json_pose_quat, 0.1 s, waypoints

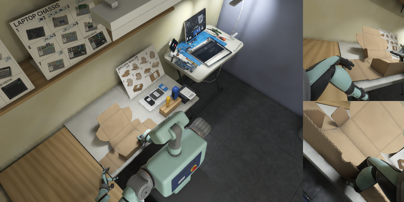R 352 -39 21, -19 -1 -98, 98 5 -19, 0, tips 13 27 103, 17 36 103, 4 37 102. L 315 257 43, 8 -83 -55, -100 -9 -1, 76, tips 12 5 104, 18 -84 105, 3 -83 106. Base. Camera -244 435 1597, 43 -40 -81, -68 -74 1
{"right": {"position": [0.352, -0.039, 0.021], "rotation": [0.064, -0.686, -0.721, 0.068], "gripper": 0.000, "thumb": [0.013, 0.027, 0.103], "index": [0.017, 0.036, 0.103], "middle": [0.004, 0.037, 0.102]}, "left": {"position": [0.315, 0.257, 0.043], "rotation": [0.316, 0.646, -0.596, 0.355], "gripper": 0.076, "thumb": [0.012, 0.005, 0.104], "index": [0.018, -0.084, 0.105], "middle": [0.003, -0.083, 0.106]}, "base": [0.000, 0.000, 0.000]}

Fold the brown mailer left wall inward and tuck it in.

{"right": {"position": [0.359, -0.039, 0.041], "rotation": [0.088, -0.684, -0.718, 0.097], "thumb": [0.018, 0.061, 0.084], "index": [0.014, 0.014, 0.089], "middle": [0.004, 0.029, 0.097]}, "left": {"position": [0.311, 0.281, 0.023], "rotation": [0.309, 0.658, -0.593, 0.347], "gripper": 0.081, "thumb": [0.012, 0.011, 0.103], "index": [0.018, -0.088, 0.105], "middle": [0.003, -0.090, 0.105]}, "base": [0.000, 0.001, 0.000]}
